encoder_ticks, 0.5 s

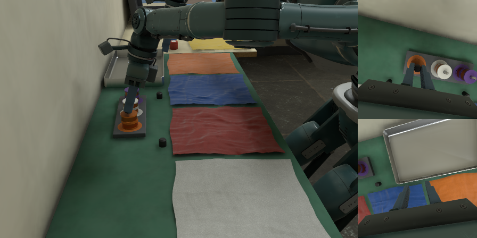R joints 90 62 -84 111 -99 86 -131, 477 -280 113, 26 0 -97, 1 -100 0, 40. L joints 99 24 -105 84 -96 72 -118, 571 101 72, 28 1 -96, 1 -100 -1, 17. Torso joints 268. Base. Camera 476 939 449, -3 -89 -45, -100 4 -1
3070,2753,1093,3311,922,3022,554,40,3173,2322,850,3003,960,2865,705,17,268,0,0,2048

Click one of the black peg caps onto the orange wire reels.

3070,2753,1093,3311,922,3022,554,40,3174,2318,855,2989,975,2876,690,32,268,0,0,2048
